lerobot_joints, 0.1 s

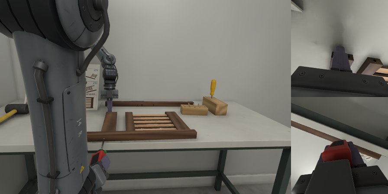R joints -29 20 -46 49 -12 60 129, 10 -84 4, 53 81 -23, -78 37 -51, 46. L joints 5 61 -64 94 -37 -21 -16, 192 336 22, -7 -19 -98, 92 -38 0, 0. Torso joints 655. Base. Camera -111 -556 349, 50 83 -25, 86 -51 4
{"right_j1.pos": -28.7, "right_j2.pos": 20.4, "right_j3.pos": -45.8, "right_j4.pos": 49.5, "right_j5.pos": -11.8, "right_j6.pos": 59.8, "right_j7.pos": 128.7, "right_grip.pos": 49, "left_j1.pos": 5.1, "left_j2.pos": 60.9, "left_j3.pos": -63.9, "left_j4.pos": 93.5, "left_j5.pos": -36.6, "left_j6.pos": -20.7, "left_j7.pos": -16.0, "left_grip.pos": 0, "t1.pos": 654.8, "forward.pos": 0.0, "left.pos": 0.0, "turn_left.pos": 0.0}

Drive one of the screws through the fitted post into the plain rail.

{"right_j1.pos": -28.4, "right_j2.pos": 19.6, "right_j3.pos": -45.9, "right_j4.pos": 51.0, "right_j5.pos": -12.2, "right_j6.pos": 57.1, "right_j7.pos": 129.1, "right_grip.pos": 39, "left_j1.pos": 4.9, "left_j2.pos": 60.0, "left_j3.pos": -64.2, "left_j4.pos": 93.7, "left_j5.pos": -37.3, "left_j6.pos": -18.8, "left_j7.pos": -16.1, "left_grip.pos": 0, "t1.pos": 654.9, "forward.pos": 0.0, "left.pos": 0.0, "turn_left.pos": 0.0}
